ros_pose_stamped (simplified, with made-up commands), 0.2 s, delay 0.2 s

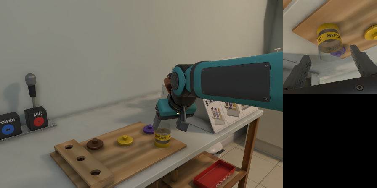R 409 -296 925, 43 -36 -83, 65 76 0, 74. Camera 114 316 1249, 52 -79 -31, -83 -56 2
pose: {position: {x: 0.4094, y: -0.2962, z: 0.9253}, orientation: {x: 0.329, y: 0.897, z: -0.100, w: 0.276}}
gripper: {position: 0.0738}

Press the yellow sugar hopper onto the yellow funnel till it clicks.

pose: {position: {x: 0.4390, y: -0.3215, z: 0.8856}, orientation: {x: 0.329, y: 0.897, z: -0.100, w: 0.277}}
